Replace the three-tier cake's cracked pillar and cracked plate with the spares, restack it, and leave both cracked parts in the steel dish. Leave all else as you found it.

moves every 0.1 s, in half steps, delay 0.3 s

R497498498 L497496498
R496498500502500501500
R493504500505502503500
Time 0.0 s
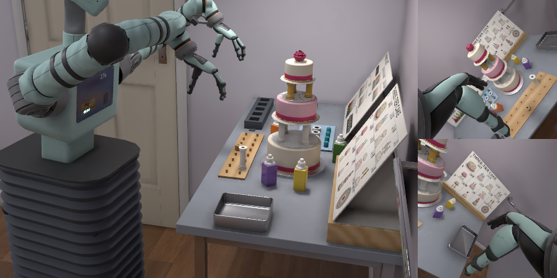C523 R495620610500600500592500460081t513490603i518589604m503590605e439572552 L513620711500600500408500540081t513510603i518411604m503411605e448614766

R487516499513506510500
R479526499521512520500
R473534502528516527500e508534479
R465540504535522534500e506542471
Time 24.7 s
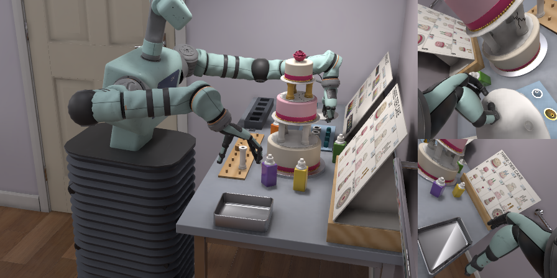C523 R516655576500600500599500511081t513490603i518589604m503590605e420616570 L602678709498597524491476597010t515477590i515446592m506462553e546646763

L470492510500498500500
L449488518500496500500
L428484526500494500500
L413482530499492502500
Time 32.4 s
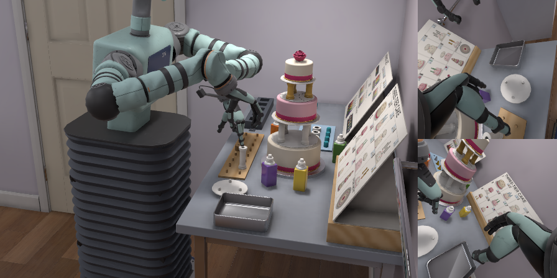C523 R521640604500600500598500518046t513511605i518569605m504570605e433612569 L514666646486598511432482571060t513510603i512413604m506463562e534628726

R511504585500492500500t499500500i500499500 L513480607497528498500e501516619
R510504582500494500500t500499500i500501500 L515480608497528498500e491518624
R510502579502494501500 L518482608497528498500e477524624
R508502574503494499500 L520484607497526498500e464520626
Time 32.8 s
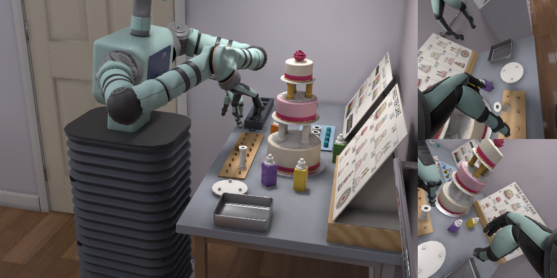C523 R524642622500600499597500523036t513516604i518563605m504565605e446615571 L516661669490599509449487585060t513510603i513413604m506463562e539631751

R506500555501496498500 L523486606497526498500e452510626
R503500533 L526486606497526498500e443504622
R499498516500498500500 L527488604497526498500e432498616
L531490602497524498500e425492604
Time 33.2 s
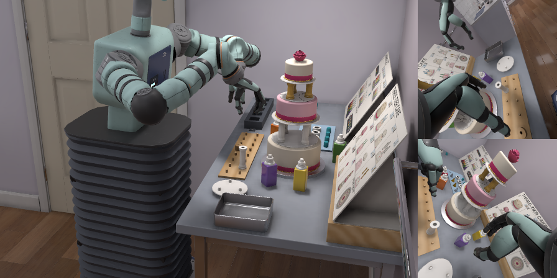C523 R526643639500600500596500528036t513515604i518564605m504565605e459617576 L520657692494600507468492594060t513510603i513413604m506463562e535635779

L533490603497524498500e422490591
L533490603498524496500e425490576
L532490596498522496500e435492559
L528492583497520498500e449492541
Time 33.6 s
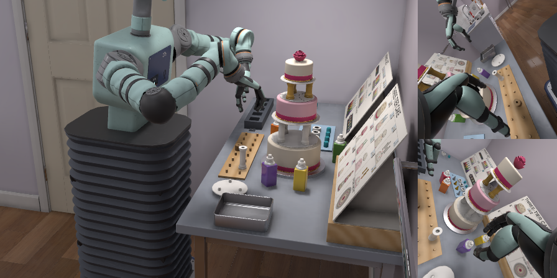C523 R527643644500600500596500529036t513515604i518564605m504565605e463618578 L527655715497600503486496599060t513510603i513413604m506463562e520635804

L520494562498514499500e465496525
L513494539501510498500
L504494519
hold
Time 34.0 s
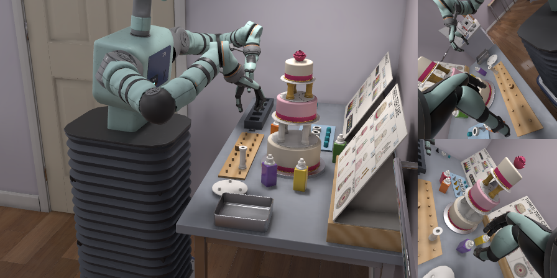C523 R527643643500600500596500529036t513515604i518564605m504565605e463618578 L534654735500600500503500600060t513510603i513413604m506463562e505634818

hold
hold
hold
L498498499
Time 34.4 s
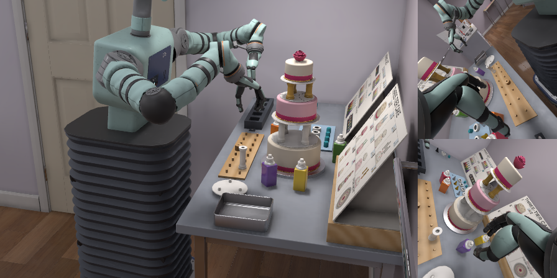C523 R527643643500600500596500529036t513515604i518564605m504565605e463618578 L536653740500600500508500600060t513510603i513413604m506463562e502633820

L497498498
hold
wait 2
L499496497
L507498497498498496500
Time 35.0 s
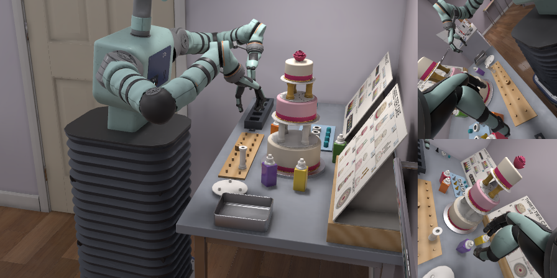C523 R527643643500600500596500529036t513515604i518564605m504565605e463618578 L536653740500600500507500600060t513510603i513413604m506463562e502633820

L521498497496494491500e501502498
L538496493494492482500e503496499
L553494491491488473500e504494498
L571492492490486463500e504496498
L589486494491486454500e503498499
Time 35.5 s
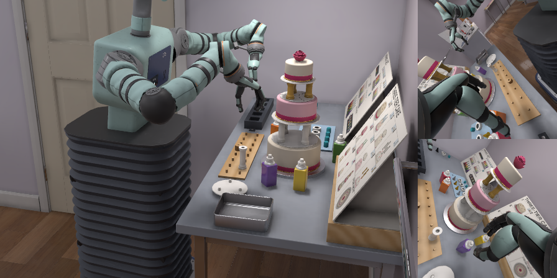C523 R527643643500600500596500529036t513515604i518564605m504565605e463618578 L538653739503600499505501600060t513510603i513413604m506463562e503633820

L603478498491486443500e504496498
L610466505493488432500e503494499
L614450510495490421500e503494499
L612434513500494413500e502496501
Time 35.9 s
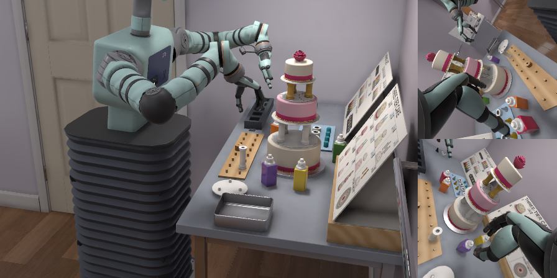C523 R527643643500600500596500529036t513515604i518564605m504565605e463618578 L555652737529596494497508600060t513510603i513413604m506463562e504632820

L601420516508500404500e503496499
L581408513515508396500e503496499
L557402507522514393500e503496499
L532406498529518393500e503498499
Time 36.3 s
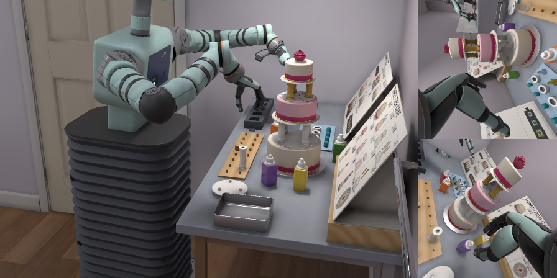C523 R527643643500600500596500529036t513515604i518564605m504565605e463618578 L582641739575566494496514599060t513510603i513413604m506463562e504630820

L504416486536524393500
L478436475543532397500
L457462466547536402500e508496495
L445490463551540411500e504502498
